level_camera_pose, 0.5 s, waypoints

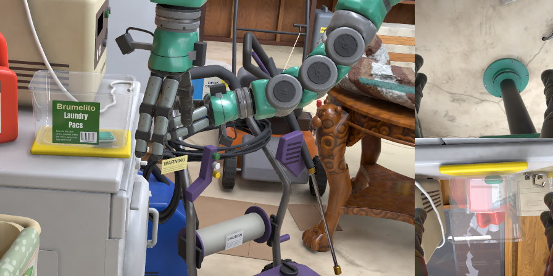R -51 427 1262, -96 24 -10, 11 0 -99, 126, tips 0 -75 146, 12 74 147, -12 74 147. L -25 324 901, 0 100 0, 30 0 95, 126, tips 0 75 145, 12 -74 147, -12 -74 147. Camera 1379, 3 34 94, 100 -9 0
R487607565404524490511500401126t500500500i500500500m500500500 L494581475500600500530500595126t500500500i500500500m500500500

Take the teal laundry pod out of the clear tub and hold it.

R470609564404524490511500401126
